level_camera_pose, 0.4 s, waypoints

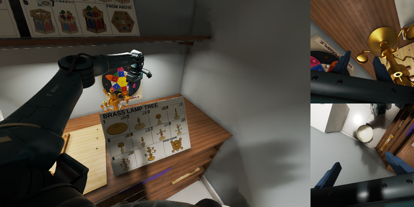R 498 140 32, 0 100 -1, -91 0 42, 110. L -141 318 601, -22 98 5, -41 -4 -91, 55. Base. Head 25 35. Camera 556, 0 57 82, 100 0 0
R624535258500600499409500542110 L465580400478598505459496409055 B500500500 E500500

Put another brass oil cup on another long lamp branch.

L468573382474597503462493408056 E499500
